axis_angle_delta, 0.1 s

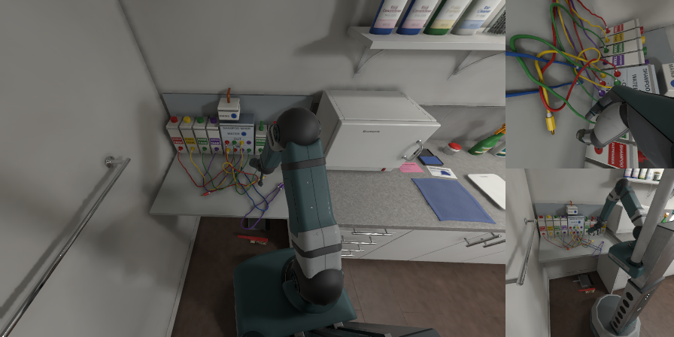R 629 10 934, 34 -45 -82, 76 65 -4, 12, tips 15 27 124, 15 66 126, 7 44 74. Base. Head -10 49. Camera 17 160 1661, 64 -11 -76, -17 -99 0

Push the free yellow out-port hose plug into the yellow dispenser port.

position: -2.0 0.0 -1.0; rotation: 0.68 -0.28 -0.68 6.1; gripper: 1.2; thumb: 0.0 0.1 0.0; index: 0.0 0.0 0.0; middle: 0.0 0.0 0.0
base: 0.0 0.0 0.0
head: -0.1 0.0
